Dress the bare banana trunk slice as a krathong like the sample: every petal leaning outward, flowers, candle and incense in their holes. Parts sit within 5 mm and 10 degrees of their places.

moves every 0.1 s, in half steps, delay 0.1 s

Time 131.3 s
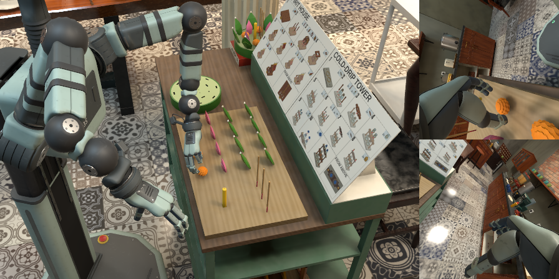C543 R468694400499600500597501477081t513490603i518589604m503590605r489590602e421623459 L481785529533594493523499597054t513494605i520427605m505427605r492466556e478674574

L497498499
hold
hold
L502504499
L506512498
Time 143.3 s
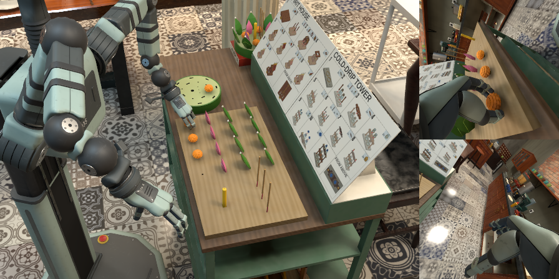C543 R468694400499600500597501477081t513490603i518589604m503590605r489590602e421623459 L470792590529594519447499585034t513483604i520436605m505436605r492466555e436682621

Lt500497500i500504500m500505500
Lt500502500i500504500m500505500
Lt500501500i500499500m501500500
L499496498t500497500i500499500m500499500r500500499
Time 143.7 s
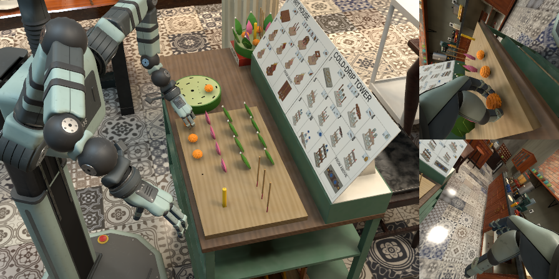C543 R468694400499600500597501477081t513490603i518589604m503590605r489590602e421623459 L470792590529594519447499585029t513482604i520440605m505441605r492466556e437682621

L499484498i500499500m500499500r500500498
L498468501i500501500m500501500
L501456519500494500500m500502499r500500498
L504454541500486500500i500502500m500503499
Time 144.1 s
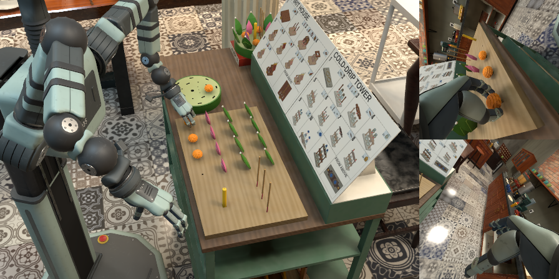C543 R468693400499600500597501477081t513490603i518589604m503590605r489590602e421623459 L470788590529594519447499585029t513480605i520439605m505439605r492466554e440676619

L507464570500474500500
L510480595500464500500t500497499
L512488609500460500500r500500499e486492505
L511490611500460500500e487498506
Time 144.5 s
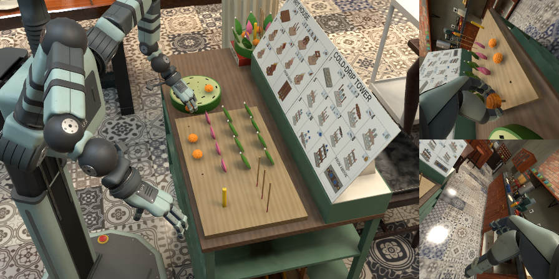C543 R468694400499600500597501477081t513490603i518589604m503590605r489590602e421623459 L472782607524594524430499572028t513480604i520440605m505441605r492466553e441670617

L511492611500460500500e487498506
L512492609502460499500e493504505
L514492607502460499500e492508506
L512492609502462499500e490510507
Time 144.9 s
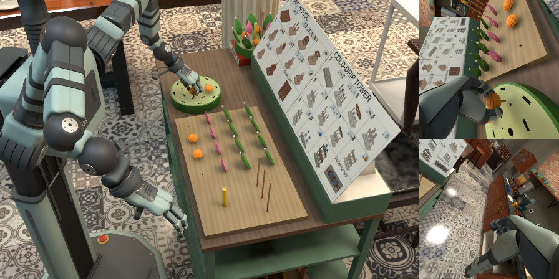C543 R468693400499600500597501477081t513490603i518589604m503590605r489590602e421623458 L475780631516594530413499549027t513480604i520440605m505441605r492466552e439671619

L512494601502464499500e487512509
L510496588500468500500
L506504561500478500500
L502508535502486499500
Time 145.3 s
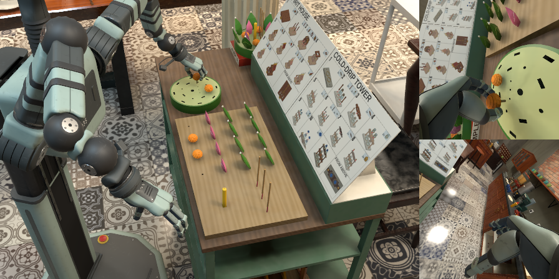C543 R468693400499600500597501477081t513490603i518589604m503590605r489590602e421623458 L477780651509594533404500526027t513480604i520440605m505441605r492466552e437674620

L499506513
L499500503
hold
hold
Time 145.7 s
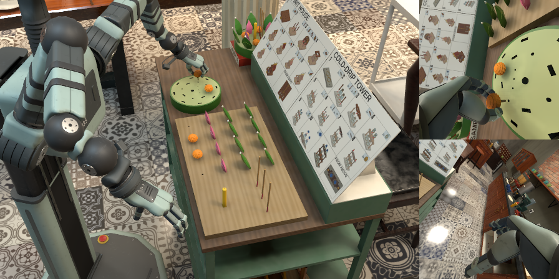C543 R468694400499600500597501477081t513490603i518589604m503590605r489590602e421623458 L477781654508594534403500522027t513480604i520440605m505441605r492466552e436675621

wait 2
L496502498501500504500
L496506498502500506500
L499508498
L499506498
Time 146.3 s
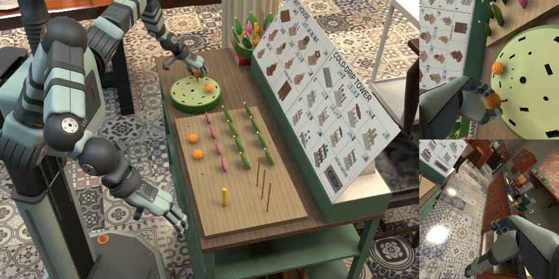C543 R468694400499600500597501477081t513490603i518589604m503590605r489590602e421623458 L477783654505594534403497522027t513480604i520440605m505441605r492466552e436675621

L497504499
L497504499
L498504497
L498502497
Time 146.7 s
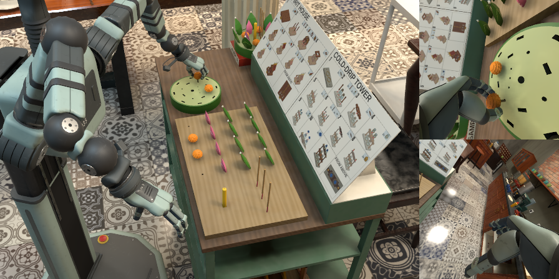C543 R468693400499600500597501477081t513490603i518589604m503590605r489590602e421623458 L477784654505594534403497522027t513480604i520440605m505441605r492466552e436677621

hold
hold
L497502499
L497506499
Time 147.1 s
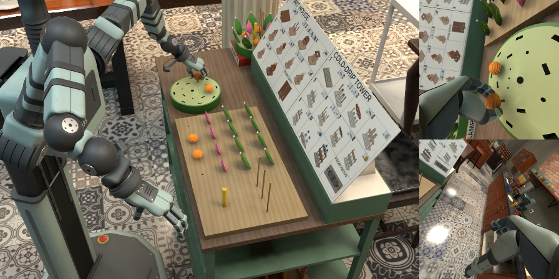C543 R468693400499600500597501477081t513490603i518589604m503590605r489590602e421623458 L477785654505594534403497522027t513480604i520440605m505441605r492466552e436677621

L497508499
L497510499
L497508499
L499506498
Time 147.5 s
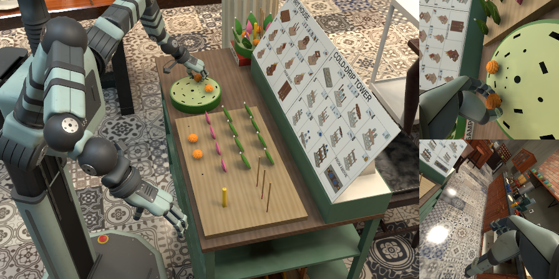C543 R468693400499600500597501477081t513490603i518589604m503590605r489590602e421623458 L477787654505594534403497522027t513480604i520440605m505441605r492466552e435679622

L499504498m500501500
Lt500499500
L497500499m500501500
Lt500501500i500499500m500499500
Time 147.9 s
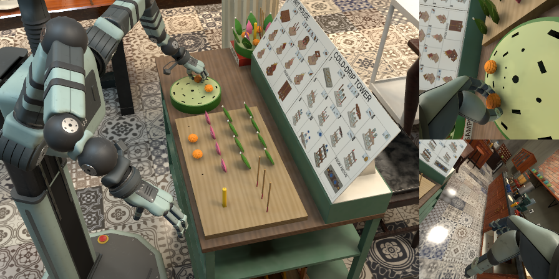C543 R468693400499600500597501477081t513490603i518589604m503590605r489590602e421623458 L477788654505594534403497522027t513480604i520440605m505441605r492466552e434680622

hold
Lt500501500i500498500
Lt500502500i500498500m500498500
Lt500503500i500496500m500497500
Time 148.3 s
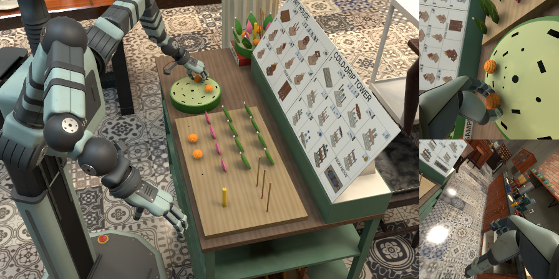C543 R468693400499600500597501477081t513490603i518589604m503590605r489590602e421623458 L477788654505594534403497522030t513481604i520438605m505439605r492466552e434680622

Lt500507500i500494500m500494500r500500501
Lt500507500m500494500r500500502
hold
Lr500500502
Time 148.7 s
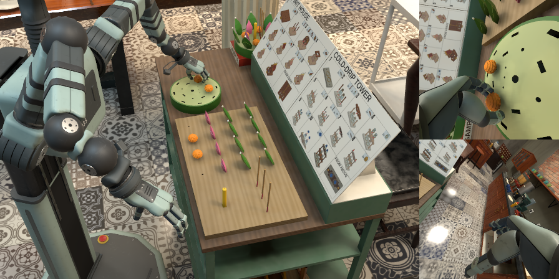C543 R468693400499600500597501477081t513490603i518589604m503590605r489590602e421623458 L477788654505594534403497522042t512488604i520433605m506433605r492466554e434680622

hold
L498494497r500500501
L497480492
L496462483500498500500
L497446468500492500500
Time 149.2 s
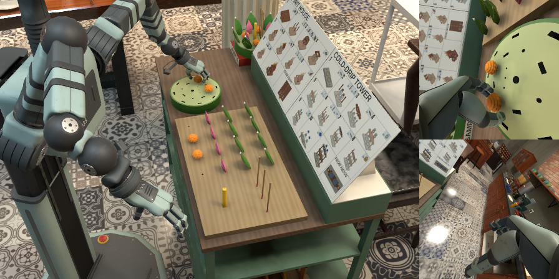C543 R468693400499600500597501477081t513490603i518589604m503590605r489590602e421623458 L477787654505594534403497522043t513489604i520433605m506432605r492466555e435679622

L499438452500484500500
L500444434500474500500e523426467
L501458421500466500500e518434466
L504474414500464500500e533450460
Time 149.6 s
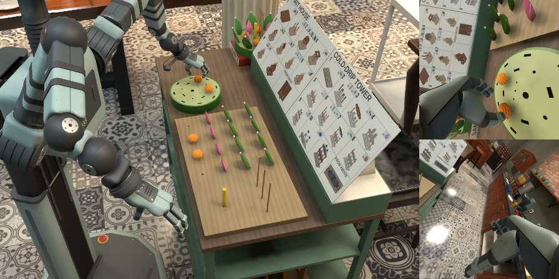C543 R468694400499600500597501477081t513490603i518589604m503590605r489590602e421623458 L477774642500594535400497508044t513489604i520433605m506432605r492466555e442661614

L506484411500462500500e539466458
L508494409500462500500
L508498409500462500500
L507496412500464500500e545500466
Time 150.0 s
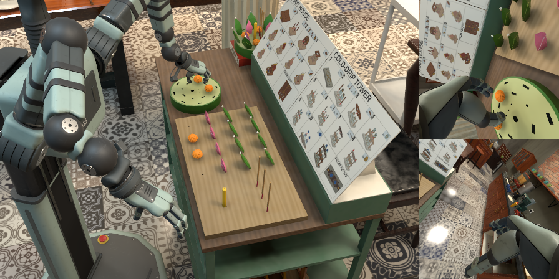C543 R468694400499600500597501477081t513490603i518589604m503590605r489590602e421623459 L479772624491594534402498480044t513489604i520433605m506432605r492466555e449656607

L506496418502466499500e569510445
L506498418502466499500e587524425
L508500414500464500500e594532403
L510498413499462498500
